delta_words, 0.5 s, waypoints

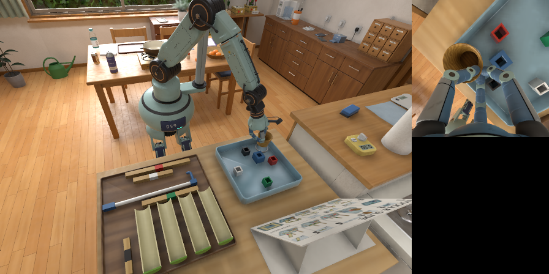R 297 674 691, 31 95 -5, -74 21 -64, 0, tips 0 -9 146, 5 4 146, -6 4 146. Base. Camera 773, 3 70 72, 100 -5 0

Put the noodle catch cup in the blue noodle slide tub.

R right 3 down 12 away 2 open 2t500513493i485490489m515490489 B500500500
